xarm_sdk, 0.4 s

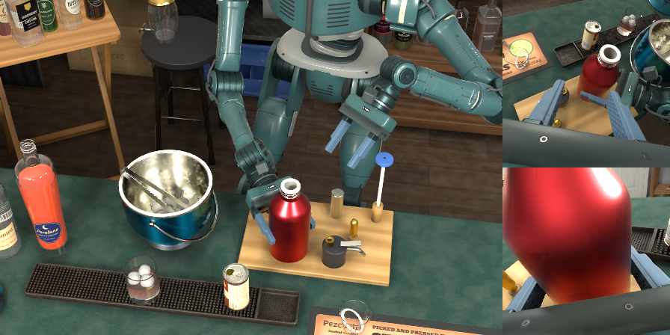R 587 111 83, 65 71 -26, 73 -68 0, 90. L 500 190 266, 67 -34 -66, -46 -89 0, 55. Base. Camera 1748 482 1467, -67 -27 -70, -36 93 -1
right.set_servo_cartesian([586.6, 110.5, 83.5, -179.5, -74.8, 46.8])
right.set_gripper_position(698)
left.set_servo_cartesian([500.1, 189.8, 265.7, -179.9, -48.7, -27.4])
left.set_gripper_position(427)
base.move(0.0, 0.0, 0.0)

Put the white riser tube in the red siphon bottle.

right.set_servo_cartesian([586.9, 109.9, 82.6, -178.7, -74.7, 45.8])
right.set_gripper_position(651)
left.set_servo_cartesian([438.0, 254.8, 262.2, -180.7, -47.6, -19.6])
